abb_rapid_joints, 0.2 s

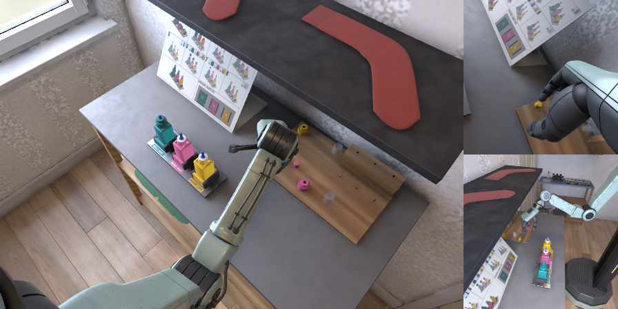R joints -23 19 98 16 -83 -24, 597 296 106, 0 0 -100, 64 77 0, 28, tips 19 23 149, 20 89 150, 8 53 89, -13 48 79. Torso joints 694. Base. Camera 237 -91 888, 30 46 -83, 83 -56 -1
MoveAbsJ [-22.7,19.1,97.5,16.2,-83.0,-24.4], vmax, fine, tool0;
g_MoveTo 28.3;
Set_thumb [19.0,23.4,148.7];
Set_index [19.7,89.1,149.7];
Set_middle [7.7,52.6,89.3];
Set_ring [-13.5,48.3,79.5];
Set_torso [694.1];
Set_base [0.0,0.0,0.0];

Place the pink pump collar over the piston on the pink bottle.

MoveAbsJ [-16.2,21.7,91.4,24.3,-84.6,-38.8], vmax, fine, tool0;
g_MoveTo 28.2;
Set_thumb [19.3,23.7,148.7];
Set_index [19.8,89.0,150.0];
Set_middle [7.6,52.5,89.2];
Set_ring [-13.4,48.5,79.2];
